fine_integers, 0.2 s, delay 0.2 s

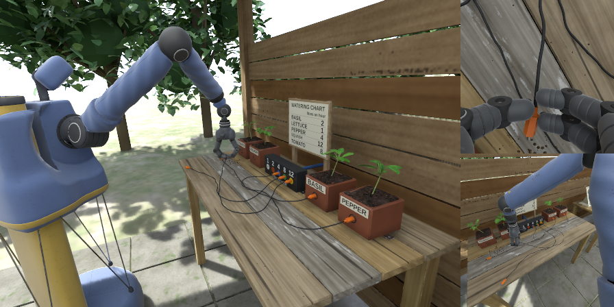R 558 -662 88, -1 1 -100, -21 98 1, 2, tips 0 -15 158, 15 8 159, -15 11 160. Base. Camera -627 -1304 524, 85 44 -29, 44 -89 -7
55768,-66166,8850,3345,-31126,-150,162,0,-1473,15845,1517,763,15921,-1517,1116,16046,0,0,0

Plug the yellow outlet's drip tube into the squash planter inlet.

59513,-67269,9624,-1157,-31296,-85,0,0,-1249,15754,1517,696,15889,-1517,709,15851,1,-2,-2
